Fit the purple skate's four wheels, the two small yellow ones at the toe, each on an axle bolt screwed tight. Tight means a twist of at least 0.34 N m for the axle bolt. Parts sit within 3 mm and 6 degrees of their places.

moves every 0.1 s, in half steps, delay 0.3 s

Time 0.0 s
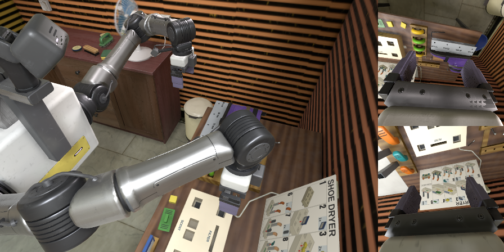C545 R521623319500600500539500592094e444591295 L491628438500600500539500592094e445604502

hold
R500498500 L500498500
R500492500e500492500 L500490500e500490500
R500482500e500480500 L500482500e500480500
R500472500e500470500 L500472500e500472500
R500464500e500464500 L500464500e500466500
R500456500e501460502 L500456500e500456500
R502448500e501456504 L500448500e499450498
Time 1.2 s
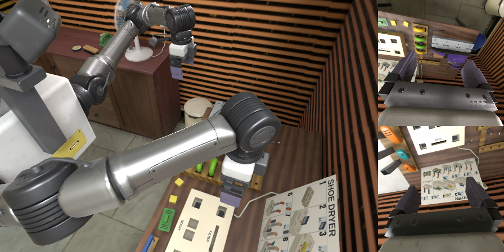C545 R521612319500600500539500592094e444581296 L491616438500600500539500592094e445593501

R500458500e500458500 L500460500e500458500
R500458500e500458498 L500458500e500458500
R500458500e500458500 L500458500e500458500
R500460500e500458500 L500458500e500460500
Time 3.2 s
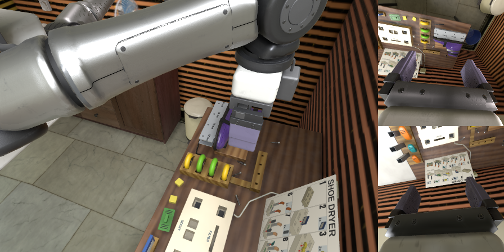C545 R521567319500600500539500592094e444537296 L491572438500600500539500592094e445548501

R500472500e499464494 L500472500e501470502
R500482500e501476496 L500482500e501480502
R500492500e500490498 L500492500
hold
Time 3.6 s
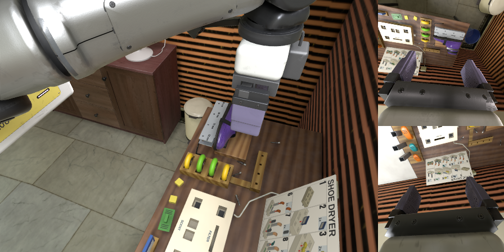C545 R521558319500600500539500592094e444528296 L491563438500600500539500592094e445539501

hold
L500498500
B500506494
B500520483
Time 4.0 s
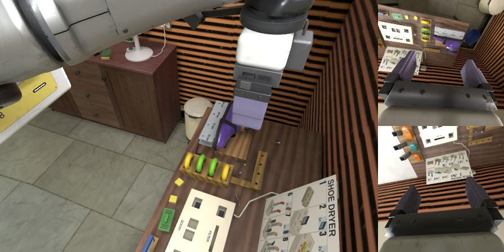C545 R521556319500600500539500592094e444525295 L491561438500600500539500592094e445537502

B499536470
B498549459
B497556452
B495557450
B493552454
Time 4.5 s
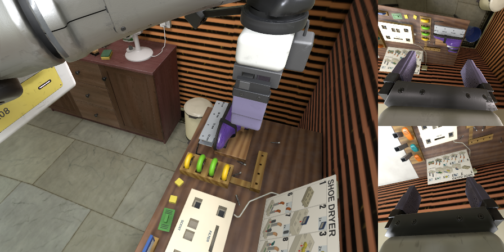C545 R521556319500600500543500590094e444525299 L497561439500600500543500590094e454537505

B493542463
B495527476
B498511489
hold
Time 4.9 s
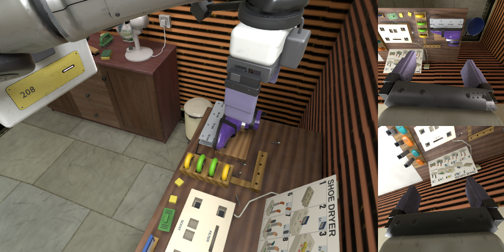C545 R521556321500600500555500584094e441525312 L513561444500600500555500584094e479537515

hold
hold
hold
hold
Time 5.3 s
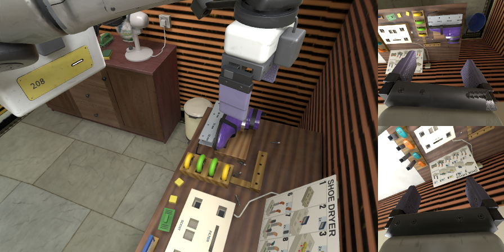C545 R520556322500600500559500581094e440525316 L518561444500600500559500581094e488537517

L500512500500500500460
L498528500500498500460
L496554499500496500460
L497576497500494500500
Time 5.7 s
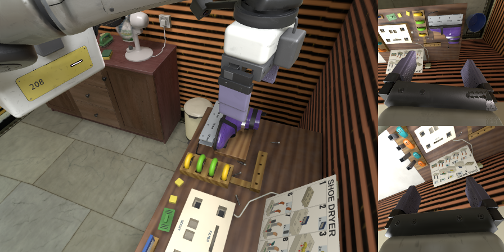C545 R520556322500600500559500581094e440525316 L518561444500600500559500581094e487537517

L497600497500494500500
L497614497500494500460
Re500500500 L493622496500494500461e518656494
L493622496500492500500e501630494
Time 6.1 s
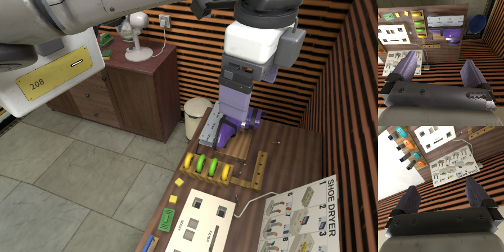C545 R520556322500600500559500581094e440525316 L517571444500600500556500583088e489545518

L494622499500492500500e482582508
L496620499500492500500e476554513
L494620499500492500500e477550509
L492622498500492500500
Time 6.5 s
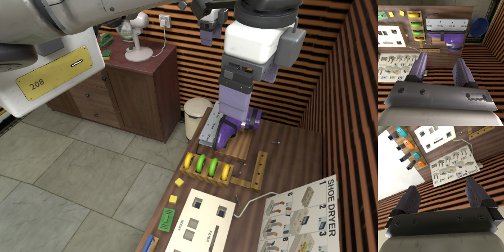C545 R520556322500600500559500581094e440525316 L516596443500600500552500585052e492573518

L494622499500494498500
L497620497500494498500
L495620497500492500500
L495620497500492500500
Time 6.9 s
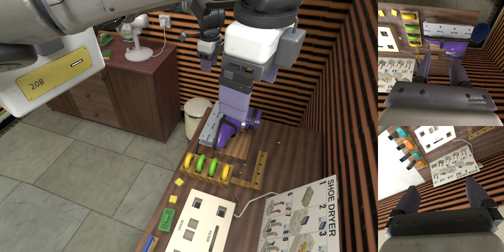C545 R520556322500600500559500581094e440525316 L515622443500600500547500588040e487585520

L495620497500492500500
L495616497500492500500
L495604497500494500500
L494586499500496498500
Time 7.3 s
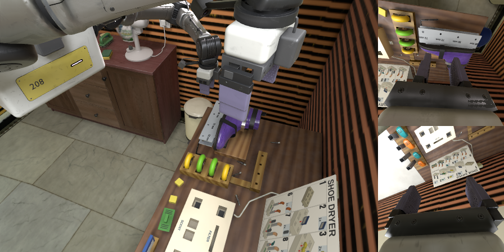C545 R520556322500600500559500581094e440525316 L514648443500600500543500591040e484596518

L498560500500496498500
L498538500
L500516500
hold
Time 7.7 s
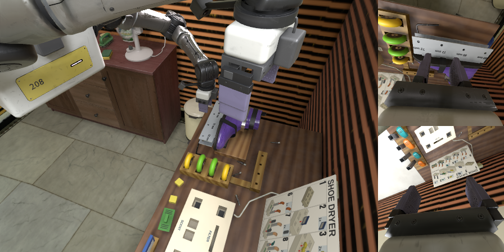C545 R520556322500600500559500581094e440525316 L513670442500600500538500592040e478610515

hold
hold
hold
L496504491500508500500
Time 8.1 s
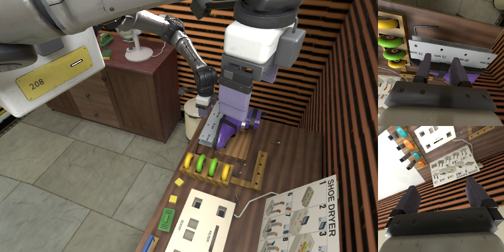C545 R520556322500600500559500581094e440525316 L512675442500600500537500593040e477613514

L491508479502520500500
L483514461504538499500
L474520444506554499500
L464528427508570500500
L459534416510582500500
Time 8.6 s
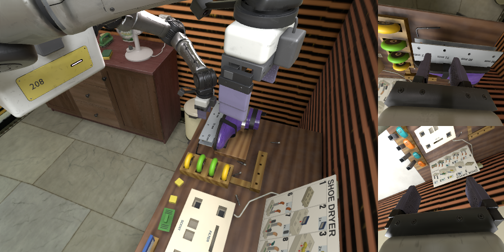C545 R520556322500600500559500581094e440525316 L511676439500600501546499589040e477614512

L456536409514588501500
L456536409514590503500
L459538414515590506500
L465540426515586508500
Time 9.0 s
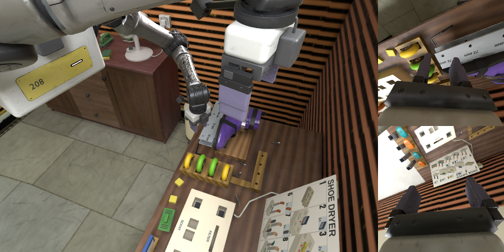C545 R520556322500600500559500581094e440525316 L504682424503600507585494553040e481624501

L471538441512576509500
L479534460511562507500
L487526476507544506500
L493518488505526503500
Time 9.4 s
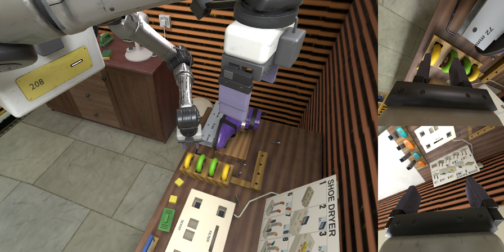C545 R520556322500600500559500581094e440525316 L496691406506599515600495491040e486633482

L499508496501512502500
hold
L500500500500500500500
hold
